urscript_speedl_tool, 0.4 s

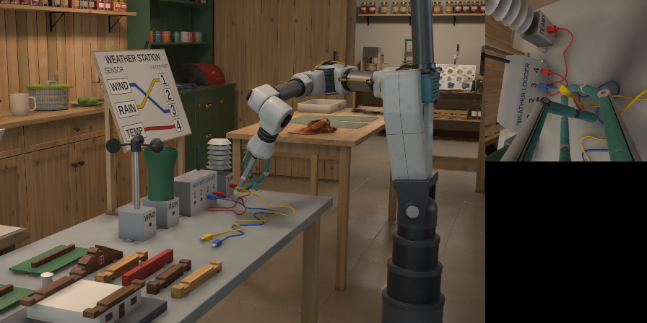R 3 462 2103, -34 84 43, 57 55 -61, 40, tips 0 53 154, 13 4 201, -12 3 201. Base. Camera 1305, 0 18 98, 100 -1 0

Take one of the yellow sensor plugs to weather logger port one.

speedl(in_tool([-0.196, -0.020, 0.058, 0.03, -0.46, -0.74]), a=5)
rq_move(219)
set_thumb([0.000, 0.000, 0.000])
set_index([0.000, 0.000, 0.000])
set_middle([0.000, 0.000, 0.000])
set_base([0.000, 0.000, 0.000])
